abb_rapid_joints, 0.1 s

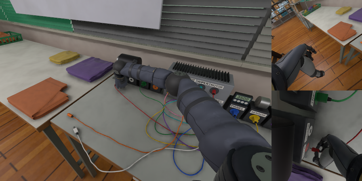R joints 83 30 -88 54 -117 62 23, 791 -311 841, 91 -3 -40, -40 -22 -89, 2, tips 17 34 106, 18 58 108, 6 45 63, -10 43 56, -22 42 51. L joints 111 87 -71 119 -91 91 -123, 429 381 1091, 9 -24 -97, -94 -34 -1, 51, tips 15 -2 124, 15 -92 125, 6 -43 74, -10 -40 66, -21 -39 59. Torso joints 577. Base. Head -31 38. Camera 124 -44 1302, 68 -41 -62, -51 -86 0
T_ROB_R: MoveAbsJ [82.6,30.0,-88.3,53.5,-116.5,62.2,23.4], vmax, fine, tool0;
T_ROB_R: g_MoveTo 2.2;
T_ROB_R: Set_thumb [16.9,34.0,105.9];
T_ROB_R: Set_index [18.3,57.7,108.4];
T_ROB_R: Set_middle [6.1,44.6,62.5];
T_ROB_R: Set_ring [-10.1,43.4,55.5];
T_ROB_R: Set_little [-21.8,41.7,50.7];
T_ROB_L: MoveAbsJ [111.4,87.0,-71.1,119.3,-91.3,91.4,-123.1], vmax, fine, tool0;
T_ROB_L: g_MoveTo 50.8;
T_ROB_L: Set_thumb [15.2,-1.6,124.2];
T_ROB_L: Set_index [14.9,-91.5,125.1];
T_ROB_L: Set_middle [5.6,-43.2,74.4];
T_ROB_L: Set_ring [-9.7,-39.9,66.3];
T_ROB_L: Set_little [-21.1,-38.9,59.4];
Set_torso [577.4];
Set_base [0.0,0.0,0.0];
Set_head [-31.0,38.0];

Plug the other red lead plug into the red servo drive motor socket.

T_ROB_R: MoveAbsJ [82.5,29.5,-88.1,51.8,-116.4,61.9,23.7], vmax, fine, tool0;
T_ROB_R: g_MoveTo 0.0;
T_ROB_R: Set_thumb [18.4,41.5,102.9];
T_ROB_R: Set_index [20.3,48.7,103.4];
T_ROB_R: Set_middle [6.1,44.7,63.3];
T_ROB_R: Set_ring [-10.3,43.7,55.3];
T_ROB_R: Set_little [-21.4,41.7,50.7];
T_ROB_L: MoveAbsJ [111.5,87.0,-71.1,119.4,-91.3,91.4,-123.1], vmax, fine, tool0;
T_ROB_L: Set_thumb [15.8,-1.5,124.3];
T_ROB_L: Set_index [15.2,-91.4,125.0];
T_ROB_L: Set_middle [5.6,-43.2,74.5];
T_ROB_L: Set_little [-20.8,-38.8,59.5];
